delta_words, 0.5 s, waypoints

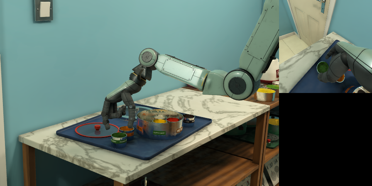R -61 480 1437, 6 93 -37, -94 18 30, 44, tips 19 13 148, 19 99 150, 8 53 90, -13 49 80. Base. Camera 566, 1 24 97, 100 -3 0

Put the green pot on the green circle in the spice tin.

R down 7 tipaway 0 close 1t500501500i500500500m500500500r500500500 B500500500
